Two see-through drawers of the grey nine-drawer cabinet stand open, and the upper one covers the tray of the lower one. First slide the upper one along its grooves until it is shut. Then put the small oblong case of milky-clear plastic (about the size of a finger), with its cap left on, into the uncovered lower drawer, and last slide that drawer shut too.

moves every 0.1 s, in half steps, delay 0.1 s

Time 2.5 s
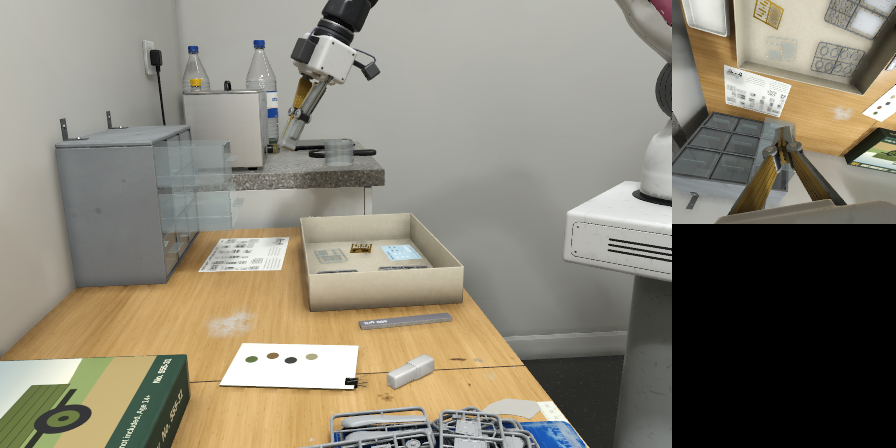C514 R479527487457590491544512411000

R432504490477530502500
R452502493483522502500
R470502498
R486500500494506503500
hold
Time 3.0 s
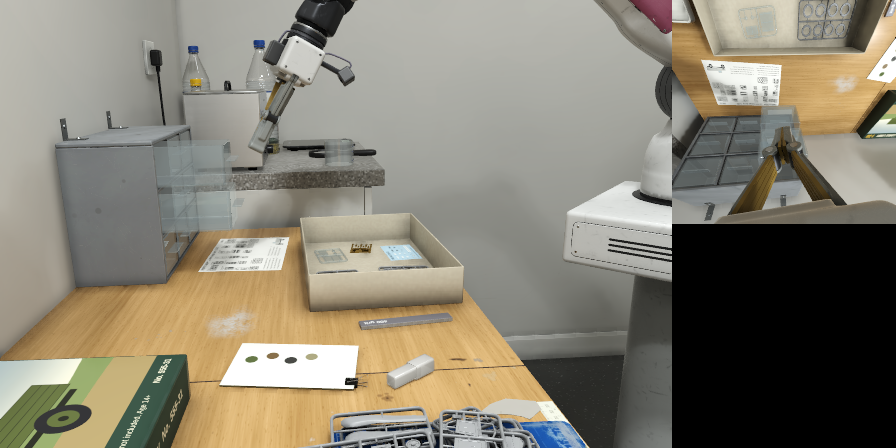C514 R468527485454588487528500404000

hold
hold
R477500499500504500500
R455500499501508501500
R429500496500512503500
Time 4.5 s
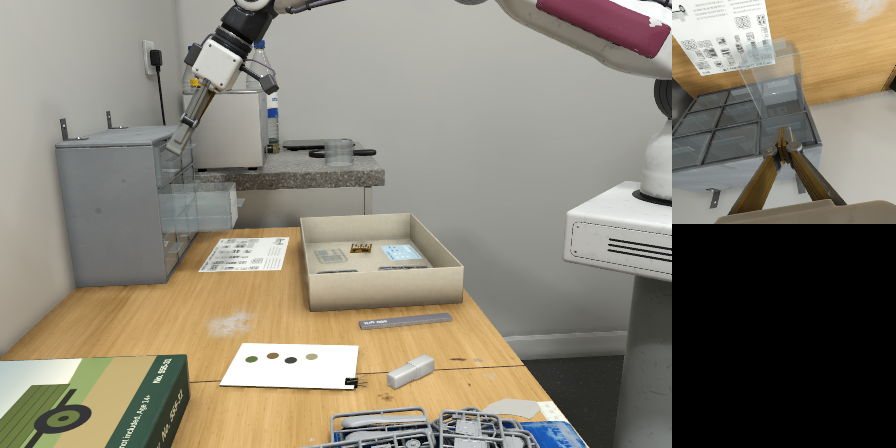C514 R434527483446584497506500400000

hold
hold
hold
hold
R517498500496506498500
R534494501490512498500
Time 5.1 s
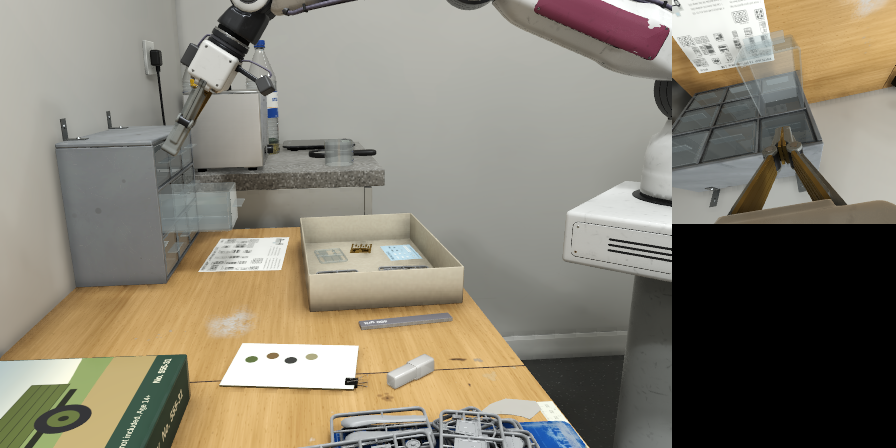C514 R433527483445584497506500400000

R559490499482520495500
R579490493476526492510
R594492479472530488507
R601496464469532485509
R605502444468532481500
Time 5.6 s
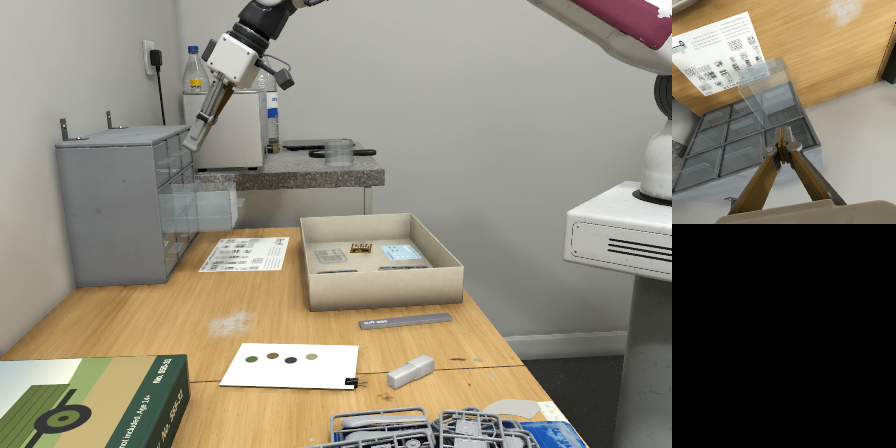C514 R444526482448585494493489401000

R603510429468532478511
R602514416468534478500
R603516408469534480505
R605518405468534481500
R607520403468534481504
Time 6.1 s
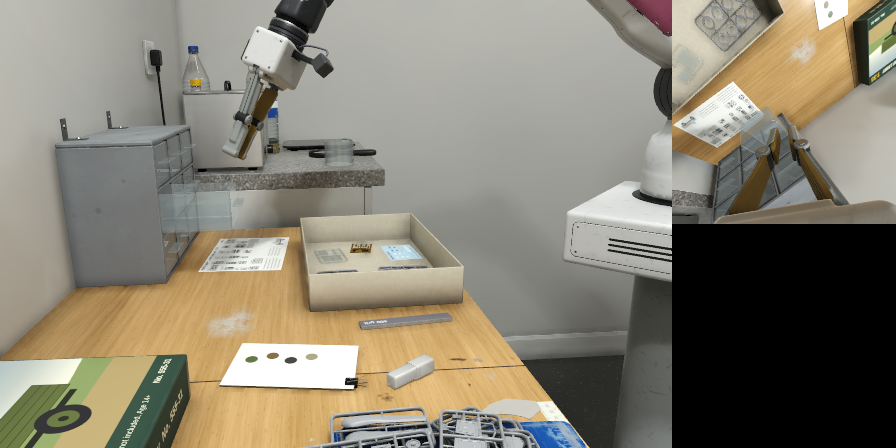C514 R464528469456589487468471410016

R607520403466534482500
R608520402468534481505
R608518402468534481500
R610518401468534478504
R608518402469532477500
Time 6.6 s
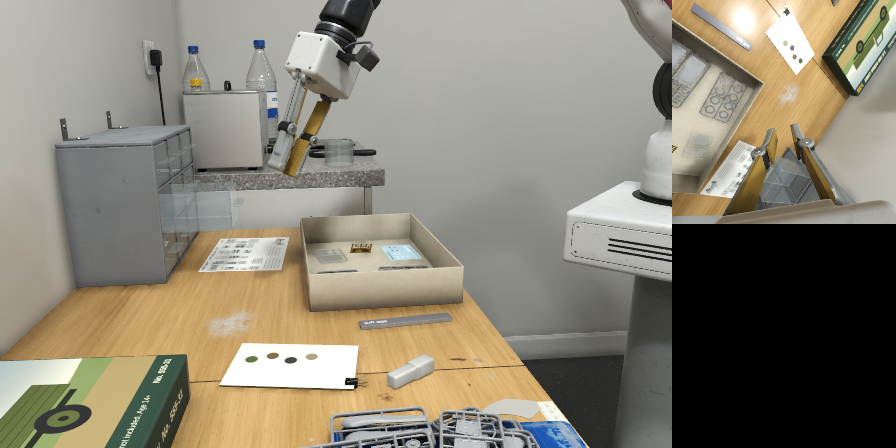C514 R485531450462590477444458428025

R607520401471532475505
R607520401474530473500
R608520399474530470504
R607522401475528468500
R605526405475530468503
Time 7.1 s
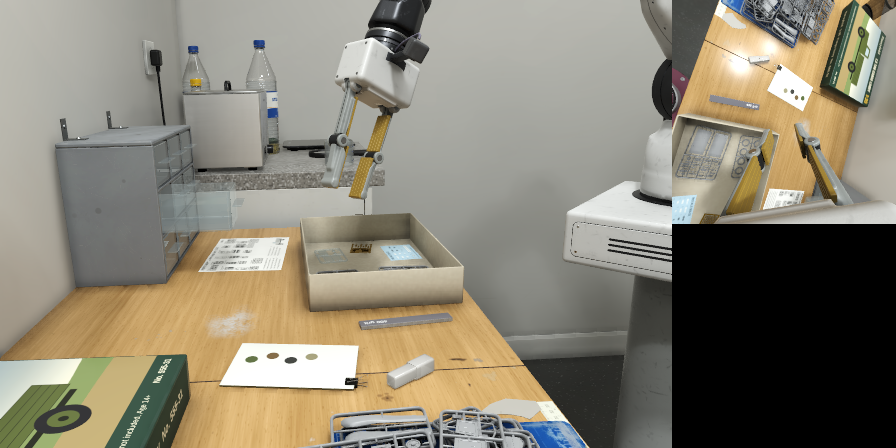C514 R507535430471590467423458451038

R595534412478530468500
R585542421480532467500
R574552432480532467500
R564558442482534467504
R552568453482534467500
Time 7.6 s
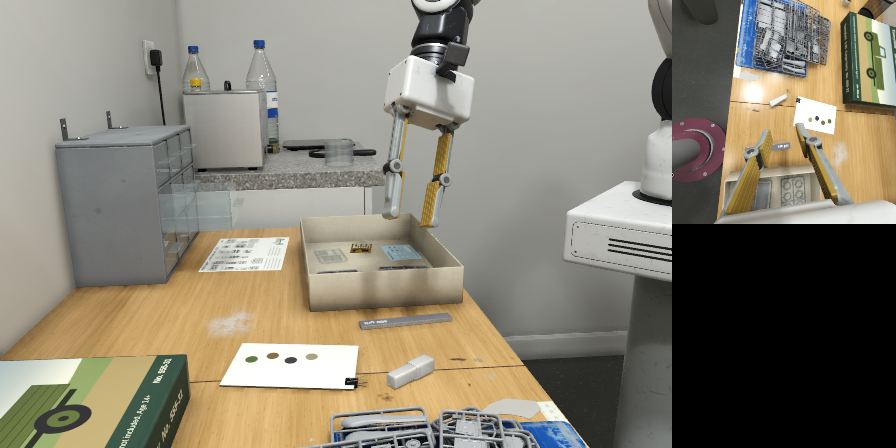C514 R525542413482590459408471475041

R540574461485536467500
R529580472489536469500
R522582479492534472500
R513574488493530476500
R507562493496524482500
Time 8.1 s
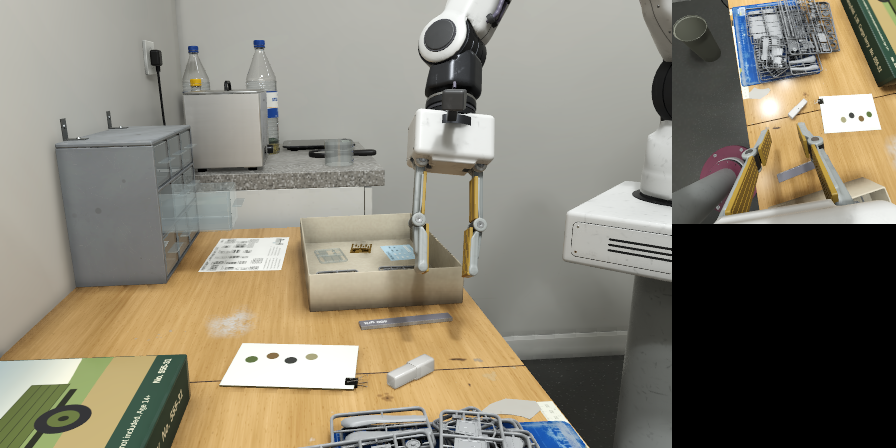C514 R534556406491588454400491501045

R501542499499516487500
R500524500499510493500
hold
hold
hold
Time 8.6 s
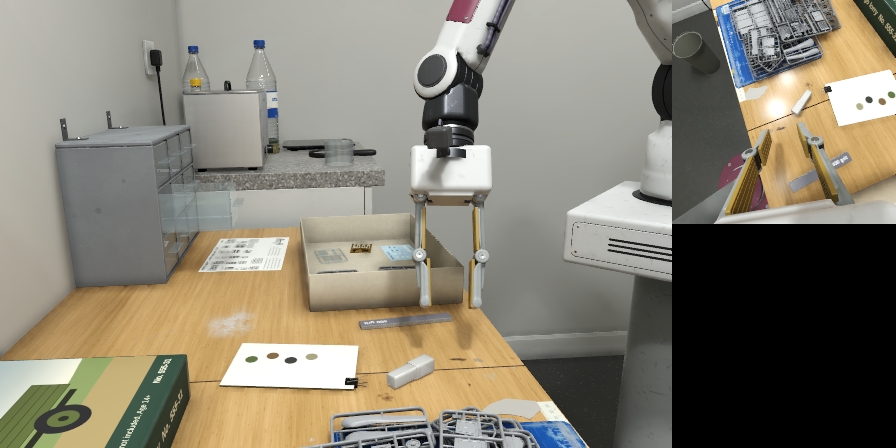C514 R534565405494588453401500513045

hold
R497502497501506499500
R493502493503512500500
R488504484504522499500
R482504478506532497500
R477506473507540499500
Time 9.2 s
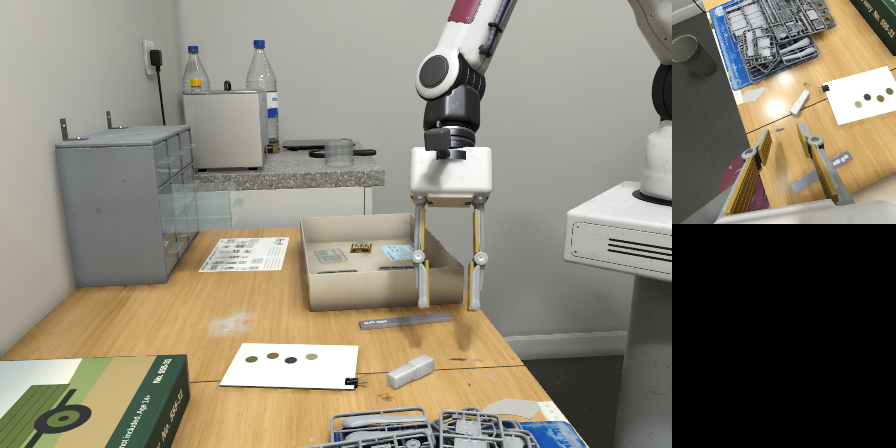C514 R534565404492589455402500518045

R474506470509544497500
R474506467510546499500
R472506468510546499500
R475506468508544500500
R475506471507542499500
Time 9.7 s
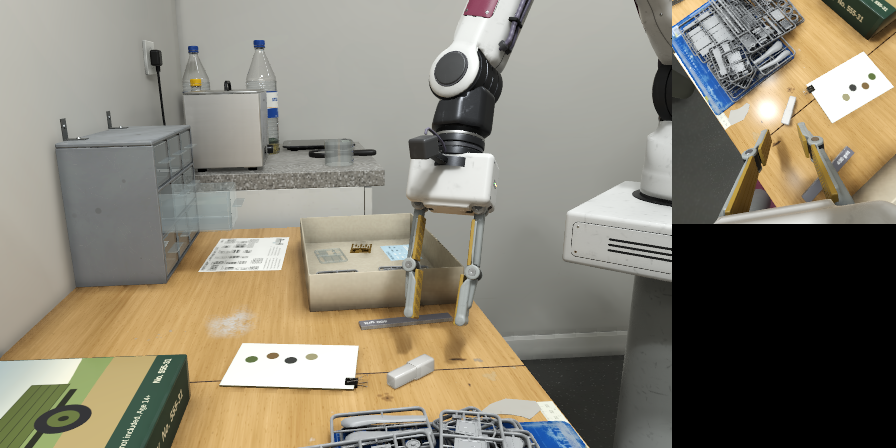C514 R529567399482591464411500545045

R478506474506538500500
R479506478503536500500
R482504478501534501500
R482506478500532500500
R483510480499530499500
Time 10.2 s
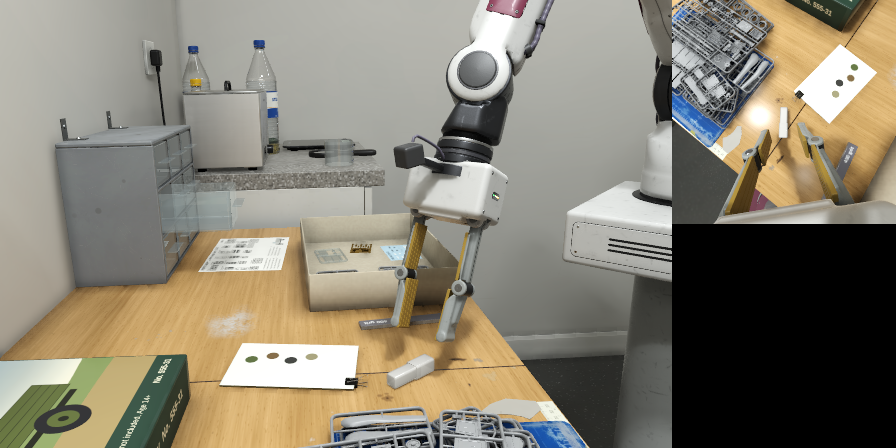C514 R525568394474593473425498567045

R482518481497530497500
R486530486497526497500
R490542490
R494544494499510499500
R497538497500504500500
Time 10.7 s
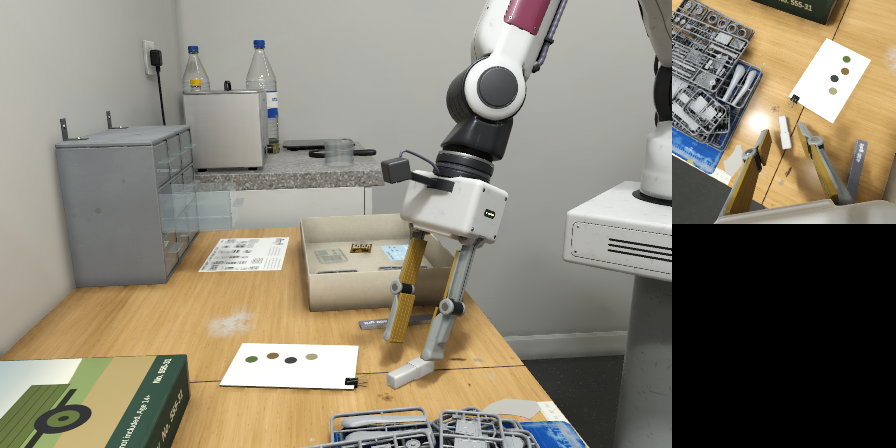C514 R522572390470593477439500579045

R499526499
R500516500
R500508500
hold
hold
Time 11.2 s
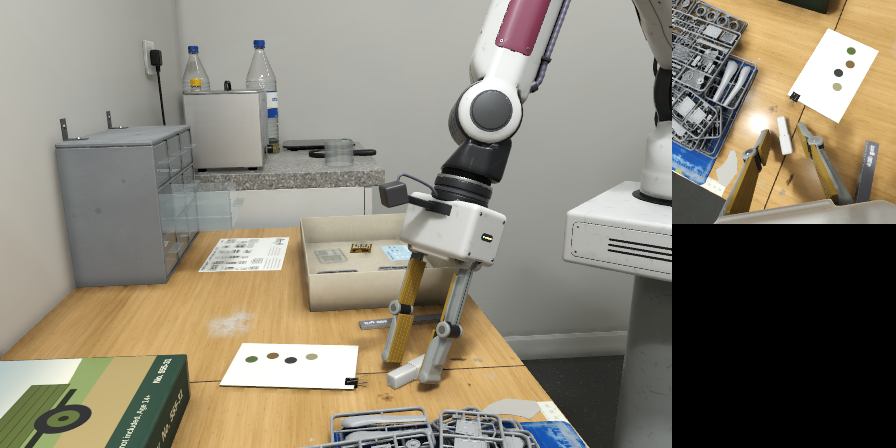C514 R521578390470593478440500580045

R500500500500500500468
hold
R500500500
hold
hold
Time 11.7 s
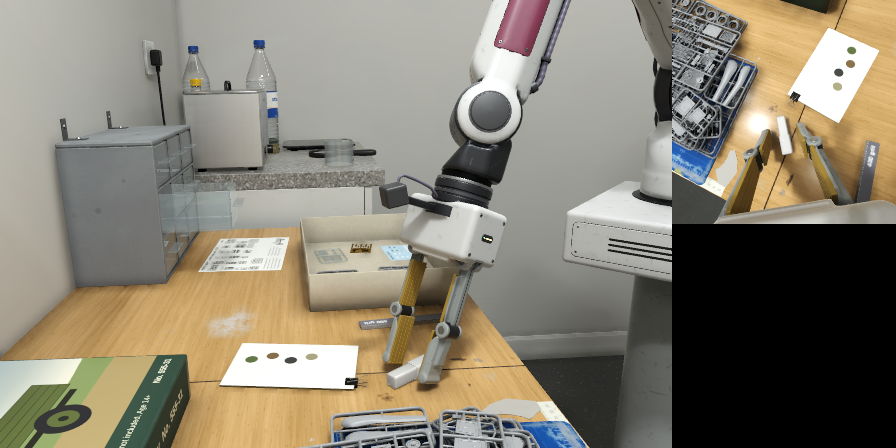C514 R521578390470593478440500580034

hold
R500498500
R500482500497500503500
R501460501497500506500
R501442501496500507500
R501434501494500508500
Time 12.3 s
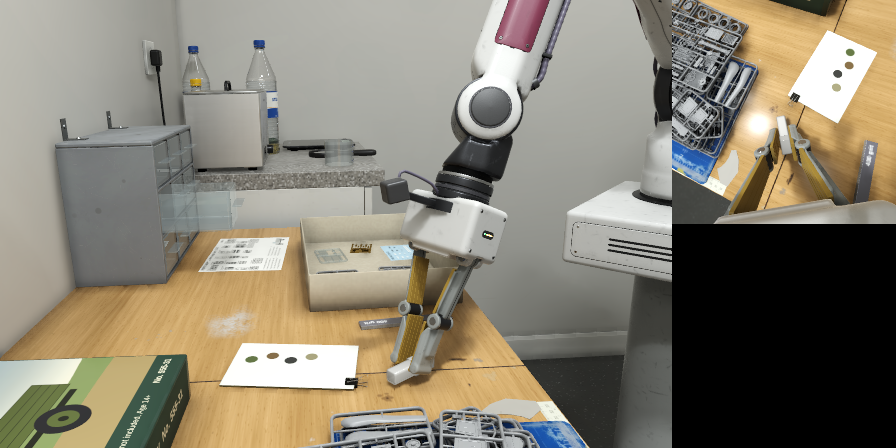C514 R521576390469592478441500580017

R501450501
R501470501
hold
hold
hold
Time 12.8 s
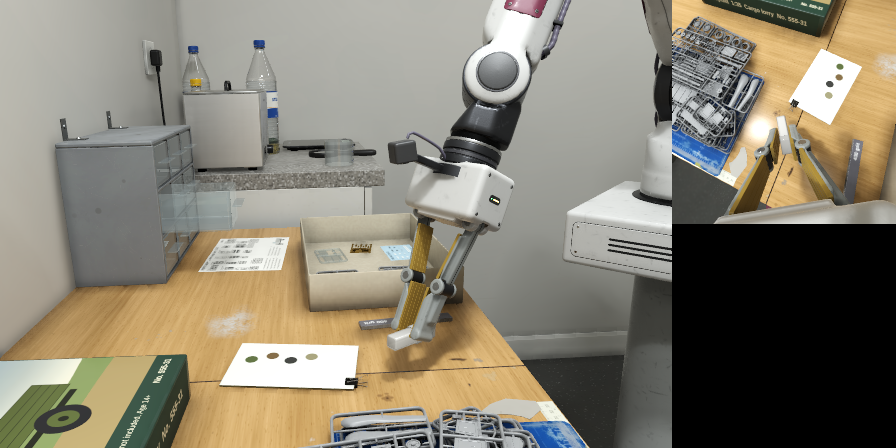C514 R522567390466591475440500580017

R494486506499502501500
R488470514497504500500
R478448526497506500500
R472432538497508500500
R461420551497512500500
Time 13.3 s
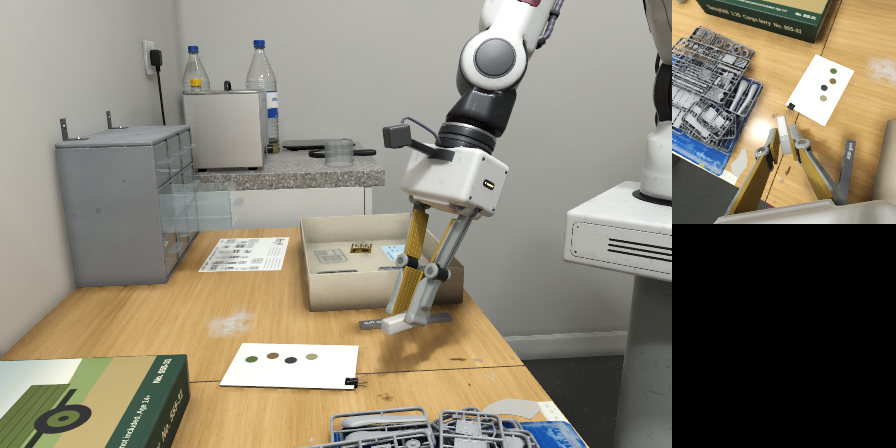C514 R520562392465590474442501581017

R448410567500514500500
R436410581500518500500
R429414593501520501500
R421428603501524501500
R417442607501524501500
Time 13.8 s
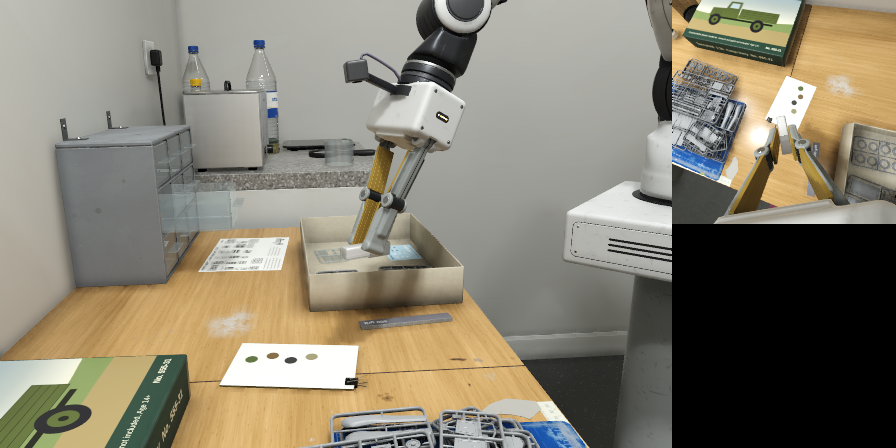C514 R508545406463590477451502587017

R413458611501524501500
R410470614501524501500
R410480617503524500500
R408486618503524500500
R408486618501522501500
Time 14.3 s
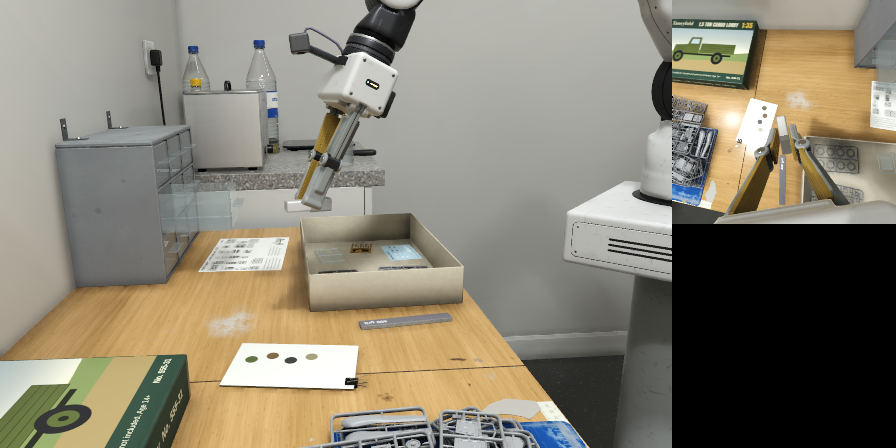C514 R491537428459590484466501594017

R408488618501522501500
R408486618501520501500
R410488617501520501500
R410488617501520501500
R408488615501518501500
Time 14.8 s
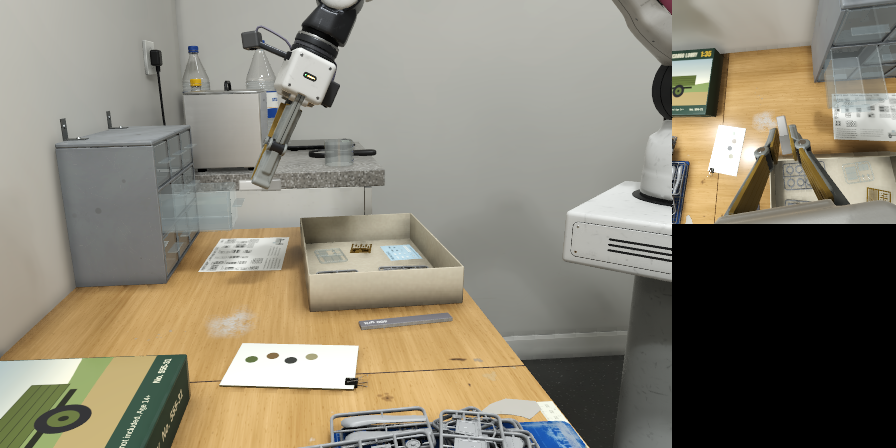C514 R473535451458590490479501598017

R407488617503518500500
R407486617501516499500
R410494614501516499500
R411506610501514499500
R422526592
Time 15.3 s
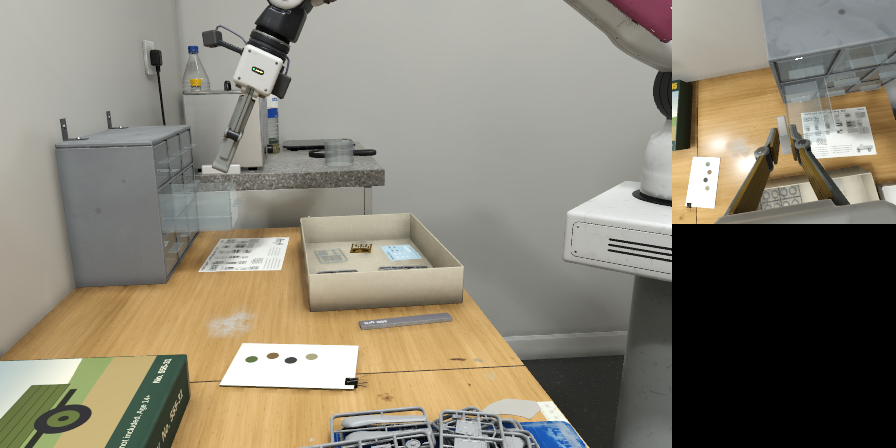C514 R454532473458591496490500600017

R442552564501506501500
R462570536
R481582515
R491584505
R497580500
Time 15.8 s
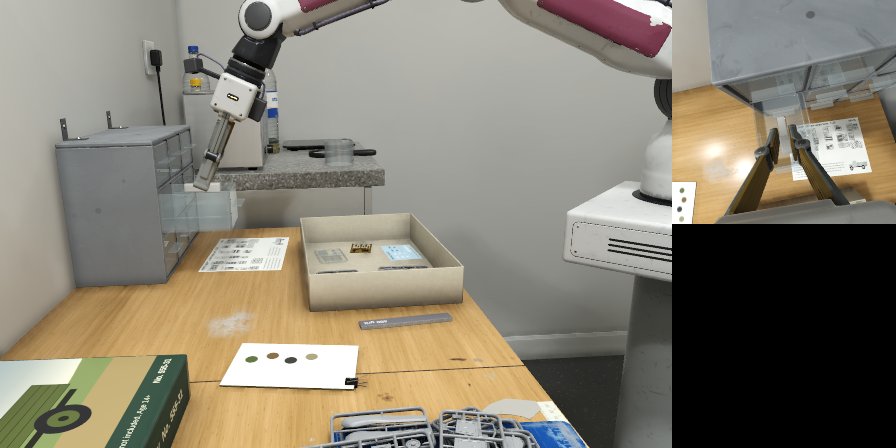C514 R445544484458591498494500600017

R500570500
R500548500
R501530499500500500511
hold
hold
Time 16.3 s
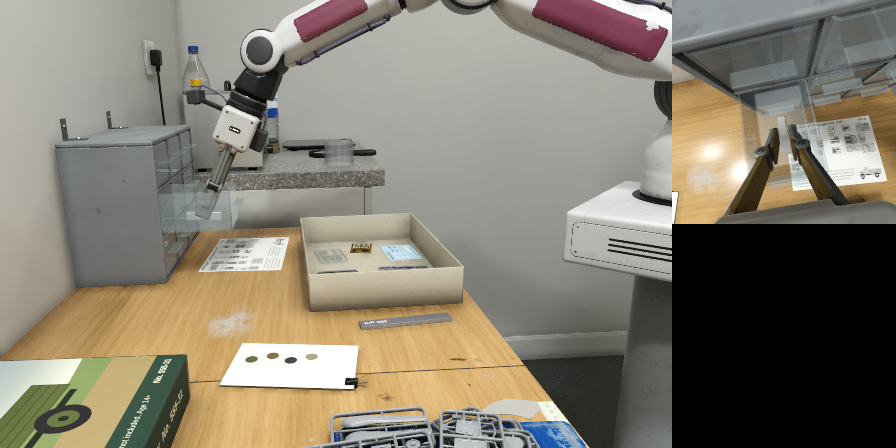C514 R444555484458591498494500600017

hold
hold
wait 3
R501478501
R504454502
R507420502
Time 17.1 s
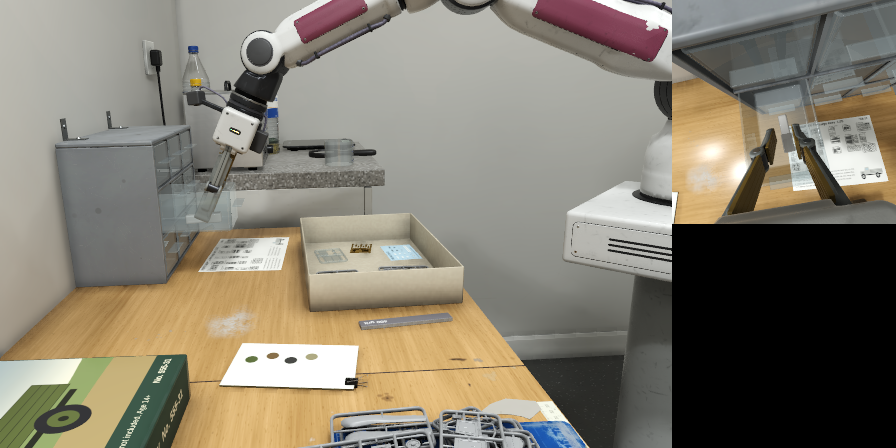C514 R445555483458591498494500600028

R516400502500500503488
R538408502
R564428503498500504500
R586460503498500504500
R600484504498500504484
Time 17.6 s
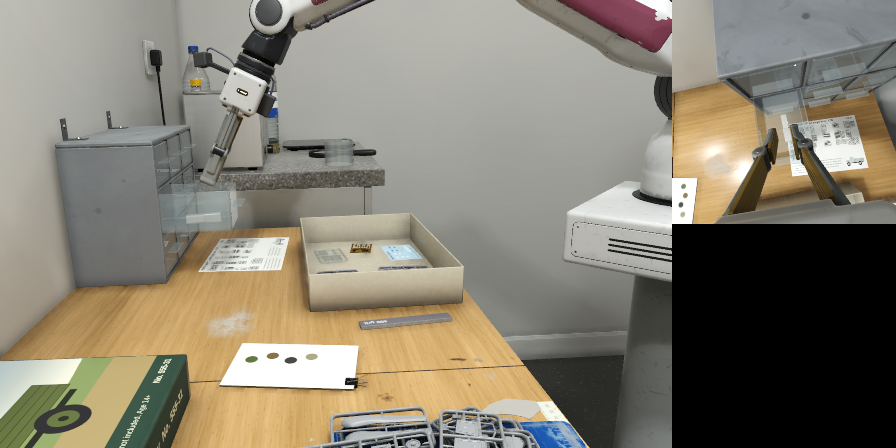C514 R449539484456590498494500600016

R603504504500500506500
R581536503
R548564504500500506500
R501566501
R463548499498500504500
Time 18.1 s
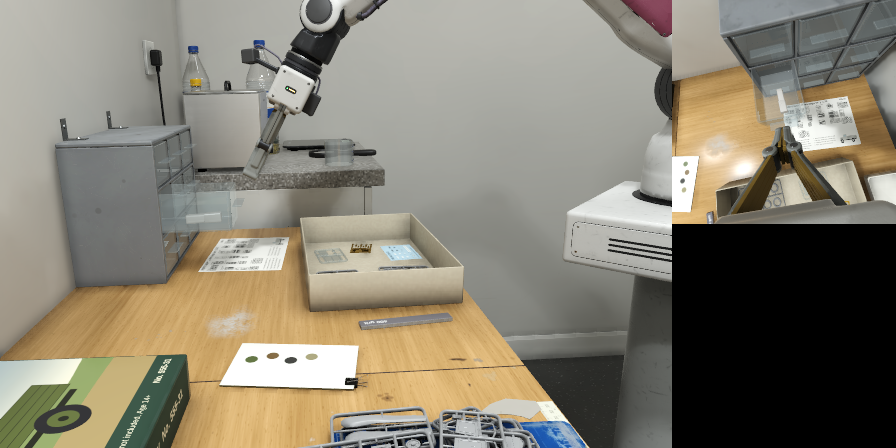C514 R466540485452588497494500600000

R432522496500500503500
R414508494
R404504495500500503500
R398502495500500506500
R397502496500500508500
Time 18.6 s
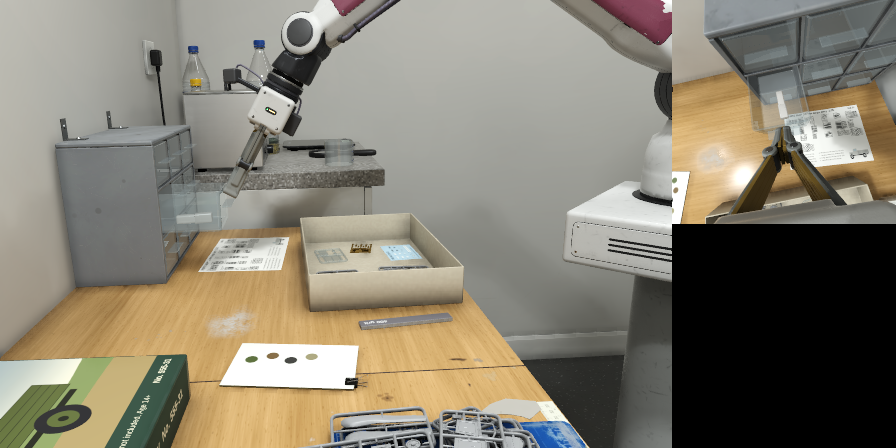C514 R455546484451587497494500600000

R400500493501500510500
R415500495500500508500
R432500496500500508500
R455500499
R472500499
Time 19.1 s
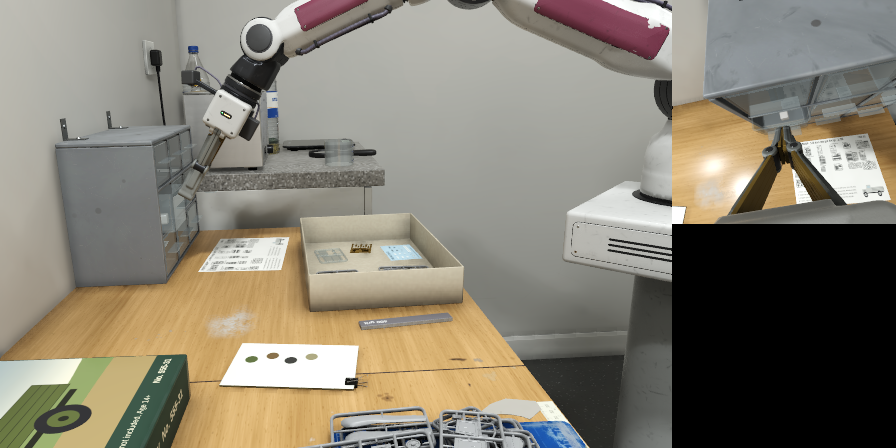C514 R436547483447585497494500600000

hold
R494500500
hold
hold
hold
R517494500500502497500
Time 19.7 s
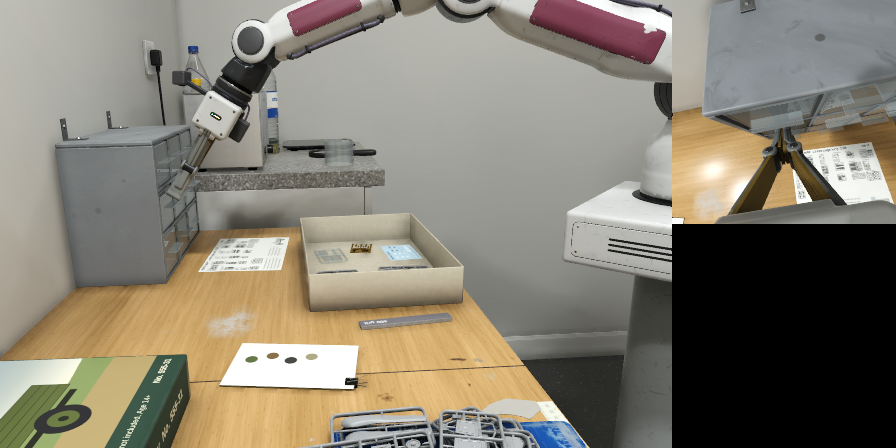C514 R433547483446584497494500600000

R537488501500502494533
R564474503500500492500
R579462505502500487540
R585452505500500486540
R581450503502500487540
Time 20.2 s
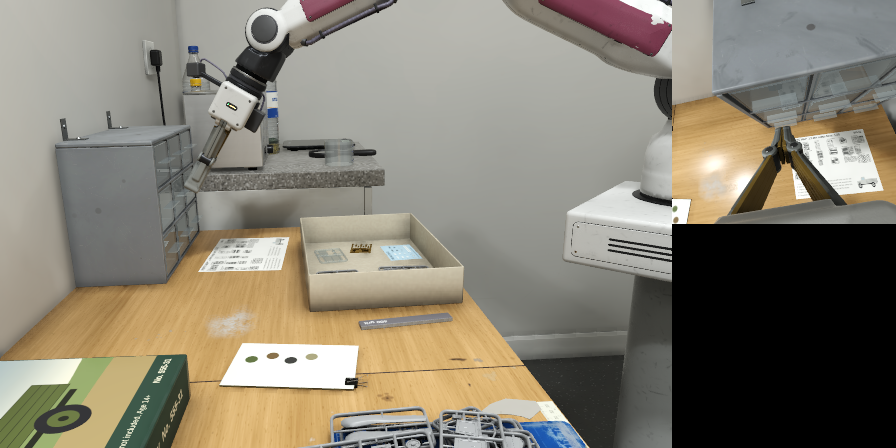C514 R442543483449586497494500600005

R566456503500500489540
R551466501500500492540
R531480501500500494535
hold
hold
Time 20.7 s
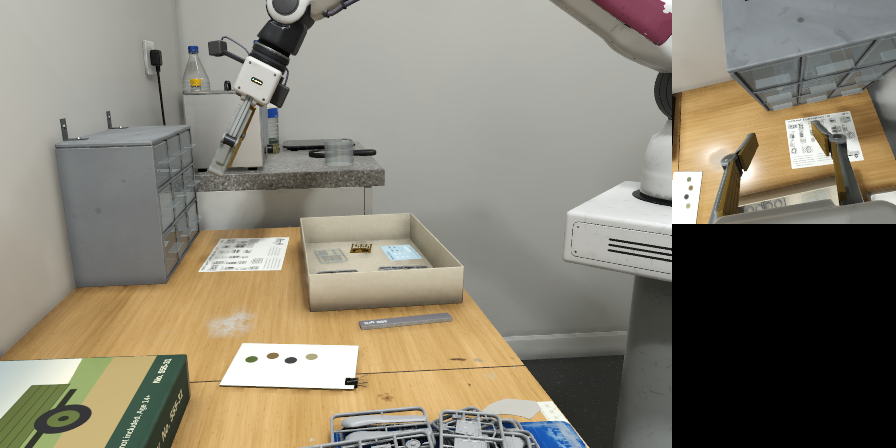C514 R453535484454589498495500600090

hold
hold
hold
hold
hold
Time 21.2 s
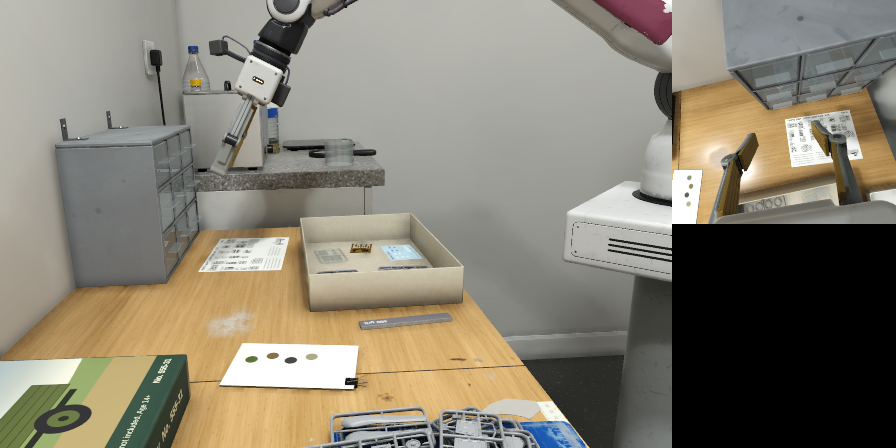C514 R454535484455589498495500600090

hold
hold
hold
hold
hold
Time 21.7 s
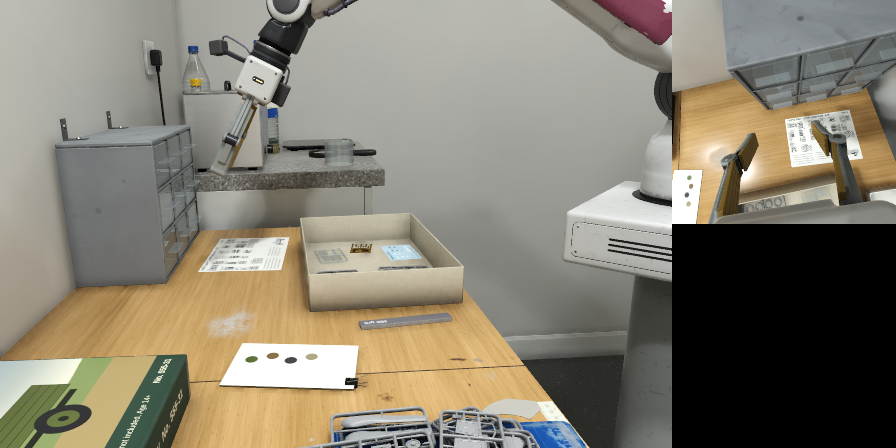C514 R454535484455589498495500600090

done
